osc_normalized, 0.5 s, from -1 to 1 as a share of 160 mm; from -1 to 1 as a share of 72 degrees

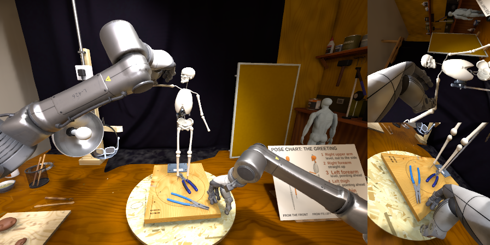R 612 -139 87, -8 -4 -100, 85 51 -8, 51, tips 13 18 134, 25 86 136, 7 84 136, -11 84 131. L 717 84 553, 83 22 -51, -47 77 -44, 30, tips 15 -28 134, 25 -73 136, 6 -74 135, -11 -74 131. Base. Head 0 15. Camera 142 1 543, 97 0 -26, 0 -100 0

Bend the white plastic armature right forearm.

[0.002, 0.001, -0.001, 0.000, 0.000, 0.000, -0.02, 0.000, 0.000, 0.000, 0.003, -0.008, -0.006, -0.008, 0.003, -0.008, 0.000, 0.000, 0.000, -0.122, 0.078, 0.081, 0.102, -0.251, -0.031, 0.43, 0.000, 0.000, 0.000, 0.000, 0.000, 0.000, 0.000, 0.000, 0.000, 0.000, 0.000, 0.000, 0.000, 0.000, 0.000, 0.000, 0.000]
